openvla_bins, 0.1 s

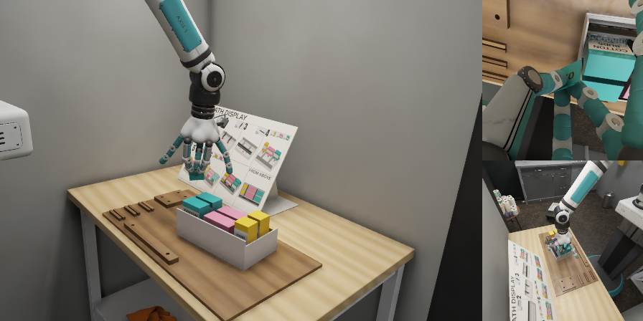R -121 24 1019, -15 92 35, 1 36 -93, 1, tips 0 -7 145, 89 -29 145, 6 7 147, -6 7 147, -94 -30 144. Base. Camera 518, 4 -95 -32

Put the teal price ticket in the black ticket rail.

136 128 128 117 146 143 0 128 128 128 128 128 128 128 128 128 128 128 128 128 128 128 128 128 128
